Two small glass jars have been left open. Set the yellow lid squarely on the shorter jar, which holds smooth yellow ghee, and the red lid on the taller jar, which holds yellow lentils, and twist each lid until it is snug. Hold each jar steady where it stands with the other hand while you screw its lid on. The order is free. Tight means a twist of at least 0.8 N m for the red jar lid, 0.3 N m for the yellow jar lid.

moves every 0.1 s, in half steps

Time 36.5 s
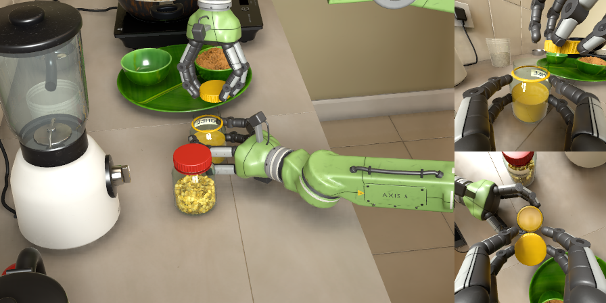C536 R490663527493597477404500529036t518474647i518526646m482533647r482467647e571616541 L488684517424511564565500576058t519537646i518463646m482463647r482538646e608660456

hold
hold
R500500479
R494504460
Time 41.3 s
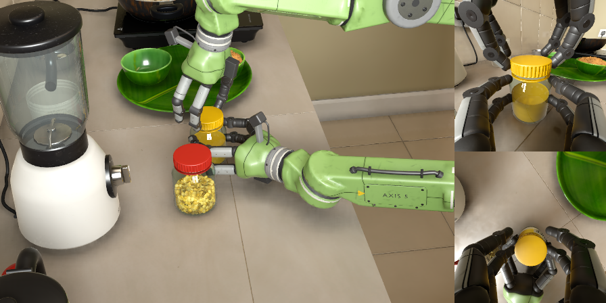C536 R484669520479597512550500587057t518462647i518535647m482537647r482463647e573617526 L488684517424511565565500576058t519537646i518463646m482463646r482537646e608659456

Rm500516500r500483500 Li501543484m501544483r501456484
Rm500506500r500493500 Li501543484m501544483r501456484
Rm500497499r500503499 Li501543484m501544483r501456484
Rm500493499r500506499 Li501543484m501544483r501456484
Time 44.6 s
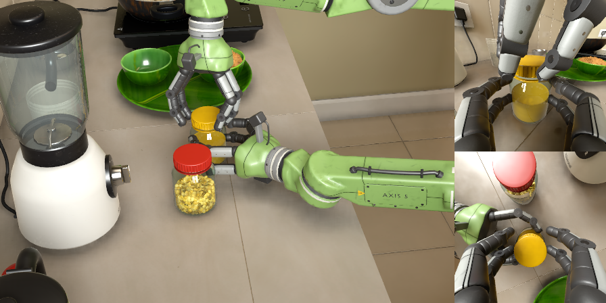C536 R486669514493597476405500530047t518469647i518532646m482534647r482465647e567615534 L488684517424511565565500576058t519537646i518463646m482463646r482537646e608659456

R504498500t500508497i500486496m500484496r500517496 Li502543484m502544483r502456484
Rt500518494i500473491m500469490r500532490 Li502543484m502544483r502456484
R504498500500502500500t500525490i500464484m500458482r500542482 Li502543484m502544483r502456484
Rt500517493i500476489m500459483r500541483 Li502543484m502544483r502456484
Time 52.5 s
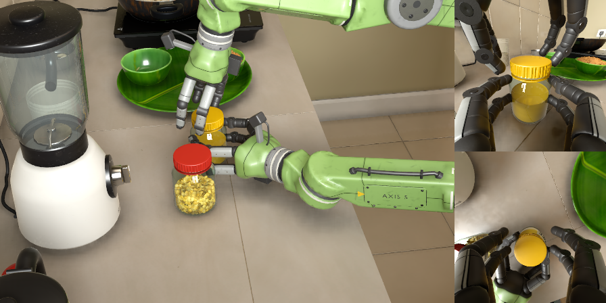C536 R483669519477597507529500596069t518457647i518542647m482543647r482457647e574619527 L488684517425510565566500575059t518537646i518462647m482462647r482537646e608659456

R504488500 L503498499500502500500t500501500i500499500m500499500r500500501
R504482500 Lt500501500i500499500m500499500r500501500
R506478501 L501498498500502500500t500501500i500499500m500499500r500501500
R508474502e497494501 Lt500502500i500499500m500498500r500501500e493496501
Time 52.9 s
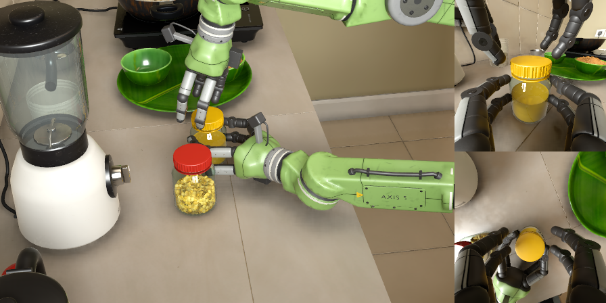C536 R484666519477597507529500596069t518457647i518542647m482543647r482457647e574617527 L488684517426511566567500575063t518539646i518460647m482460647r482540646e608659455

R509474505 L503498499500502500500t500505500i500495500m500495500r500505500
R510474507 L503498499500504500500t500512500i500489500m500490500r500512500
R513474509 L503496499500502500500t500509500i500491500r500510500
R512474511 L512486495500492500500r500506500
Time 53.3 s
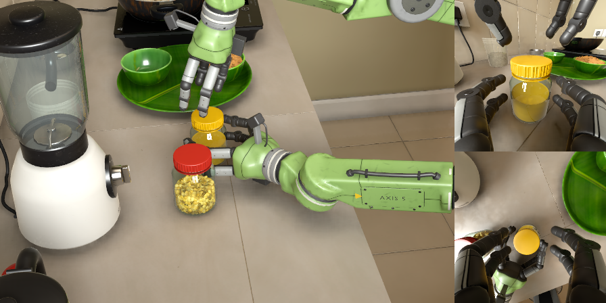C536 R485660521477597507529500596069t518457647i518542647m482543647r482457647e575616528 L488683517426511567567500574083t518550646i518451647m482451647r482550647e607659455

R512472511e497496505 L524474490500484500500m500498500r500501500e518502501
R514472512 L533460481500484500500
R514476512 L537446474500488500500
R513478514e497500505 L539434469e524488493
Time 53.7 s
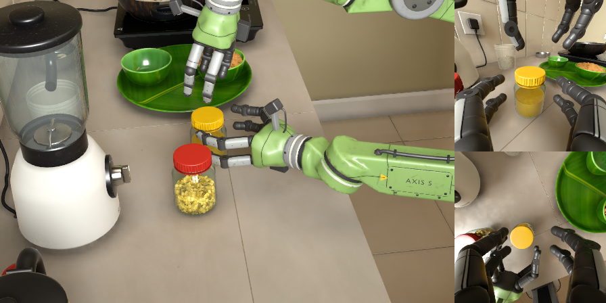C536 R488655524477597507529500596069t518457647i518542647m482543647r482457647e576616529 L495674513420511559560500580084t518550646i518450647m482450647r482550647e617656454

R511478513 L538422468
R509482512 L536420467499504502500
R510482510 L535420469499508502500
R509482509 L531424471502508501500
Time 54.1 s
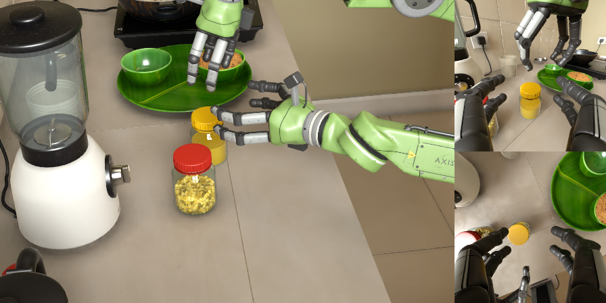C536 R489651526477597507529501596069t518457647i518542647m482543647r482457647e577615531 L502658506422511562562500578084t518550646i518450647m482450647r482550647e626651449

R510486507 L525434475502508501500
R508490507 L518450483500508500500
R505494503 L513468489500506500500
L507484495
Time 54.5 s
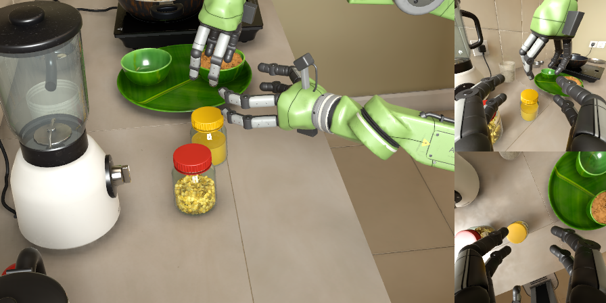C536 R490650527477597507529500596069t518457647i518542647m482543647r482457647e577614531 L505649503425511565565500576084t518550646i518450647m482450647r482550647e628648447

hold
hold
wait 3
L502500501
hold
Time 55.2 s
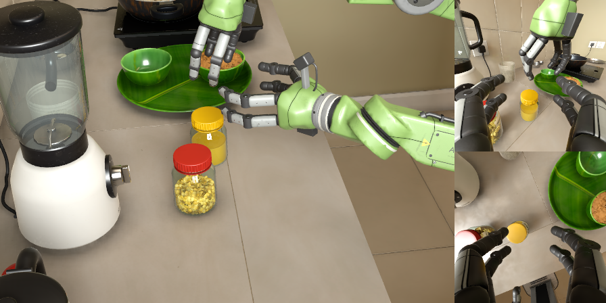C536 R490650527477597507529500596069t518457647i518542647m482543647r482457647e577614531 L505649503425511565566500576084t518550646i518450647m482450647r482550647e628648447

hold
hold
hold
hold
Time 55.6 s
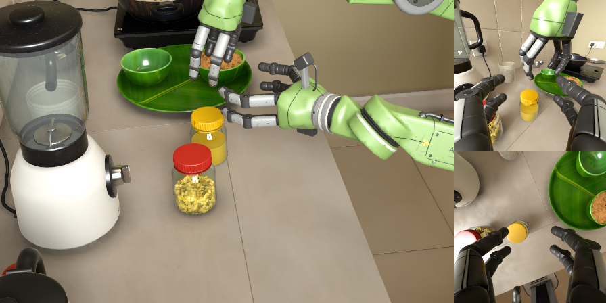C536 R490650527477597507529500596069t518457647i518542647m482543647r482457647e577614531 L505649503425511565566500576084t518550646i518450647m482450647r482550647e628648447

hold
hold
hold
hold
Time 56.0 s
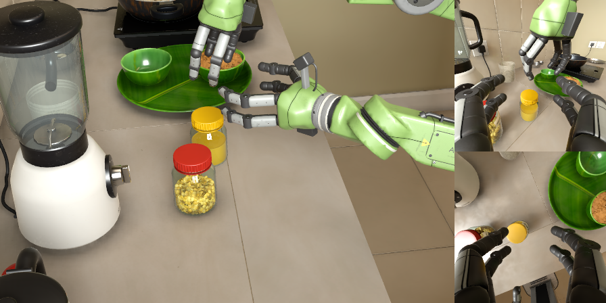C536 R490650527477597507529500596069t518457647i518542647m482543647r482457647e577614531 L505649503425511565566500576084t518550646i518450647m482450647r482550647e628648447

done
